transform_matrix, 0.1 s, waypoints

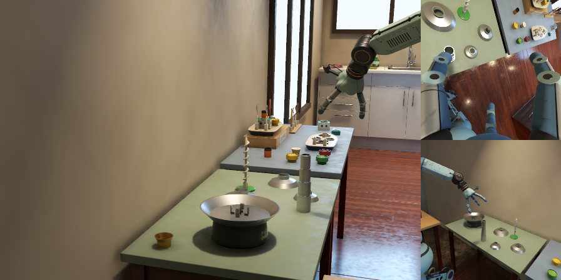R 243 -382 391, 8 -64 -76, -90 -38 22, 142, tips 0 -82 147, 71 41 147, -71 41 147. Base. Camera 771 1379 650, -4 -98 -21, -100 4 0
matrix: 0.430 -0.899 0.084 0.243 -0.669 -0.379 -0.639 -0.382 0.606 0.218 -0.765 0.391; gripper: 0.142; thumb: 0.000 -0.082 0.147; index: 0.071 0.041 0.147; middle: -0.071 0.041 0.147
base: 0.000 0.000 0.000

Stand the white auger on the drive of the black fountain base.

matrix: 0.430 -0.899 0.083 0.243 -0.669 -0.379 -0.639 -0.382 0.606 0.219 -0.765 0.391
base: 0.045 -0.082 0.002
